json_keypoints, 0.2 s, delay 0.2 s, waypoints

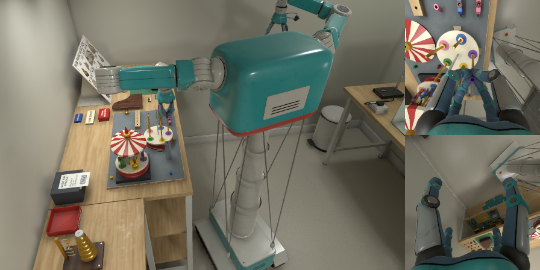R 447 -371 380, 0 0 -100, 0 100 0, 126, tips 0 -73 123, 72 0 123, 0 72 123, -72 0 123. L 273 339 182, -2 1 -100, 50 -87 -2, 7, tips 0 10 123, 10 0 123, 0 -11 123, -11 0 123. Base. Camera -811 673 1010, 68 -33 -65, -42 -91 2
{"right": {"points": [447.2, -370.7, 500.5, 446.9, -443.6, 380.4, 446.9, -297.5, 380.5], "thumb": [0.0, -72.6, 123.2], "index": [72.4, 0.0, 123.3], "middle": [0.0, 72.4, 123.3], "ring": [-72.4, 0.0, 123.3]}, "left": {"points": [274.7, 337.9, 302.1, 279.4, 327.0, 181.9, 265.8, 350.7, 182.3], "thumb": [0.0, 9.9, 123.1], "index": [9.9, 0.0, 123.3], "middle": [0.0, -10.8, 122.8], "ring": [-11.1, 0.0, 122.9]}, "base": [0.0, 0.0, 0.000]}

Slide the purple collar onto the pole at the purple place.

{"right": {"points": [447.7, -370.0, 500.4, 447.5, -443.0, 380.4, 447.5, -296.9, 380.5], "middle": [0.0, 72.3, 123.3], "ring": [-72.3, 0.0, 123.3]}, "left": {"points": [273.1, 338.3, 296.1, 277.6, 330.2, 176.1, 267.7, 347.6, 176.2], "thumb": [0.0, 4.7, 120.1], "index": [1.8, 0.0, 119.5], "middle": [-1.0, -2.8, 118.8], "ring": [-2.8, 0.0, 118.2]}, "base": [0.0, 0.1, -0.001]}
